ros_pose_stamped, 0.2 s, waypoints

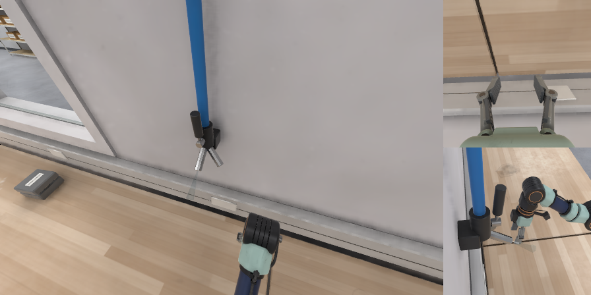R 490 -15 1188, 21 0 -98, 0 100 0, 64. Base. Camera 278 25 1821, 69 22 -69, 31 -95 0
pose: {position: {x: 0.4895, y: -0.0150, z: 1.1883}, orientation: {x: 0.000, y: 0.995, z: 0.001, w: 0.104}}
gripper: {position: 0.0641}
base: {forward: 0.0000, left: 0.0000, turn_left: 0.000}

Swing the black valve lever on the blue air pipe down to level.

pose: {position: {x: 0.4910, y: 0.0096, z: 1.2293}, orientation: {x: 0.000, y: 0.982, z: 0.002, w: 0.190}}
gripper: {position: 0.0560}
base: {forward: -0.0001, left: 0.0000, turn_left: 0.000}
